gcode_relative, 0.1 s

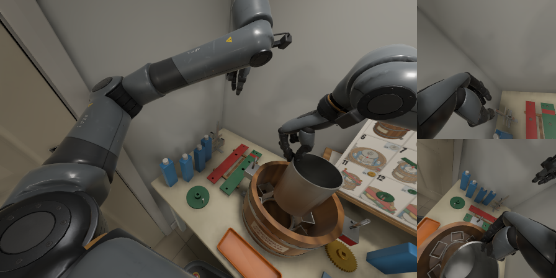R 442 -80 306, -16 -26 -95, 48 82 -31, 0, tips 15 40 123, 24 51 125, 6 52 124, -14 42 56. L 615 129 394, 2 1 -100, -92 -39 -2, 17, tips 16 -30 123, 25 -64 125, 6 -64 124, -13 -40 67. Base. Camera 127 33 594, 68 29 -67, 39 -92 0

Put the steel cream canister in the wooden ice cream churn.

T1 G91 G1 X-0.2 Y0.1 Z-18.9 A-0.1 B0.0 C-0.5 S0.0
T1 M100 (thumb) 1.3 0.7 0.5
T2 G91 G1 X0.0 Y0.0 Z0.0 A0.0 B0.0 C0.0 S17.6
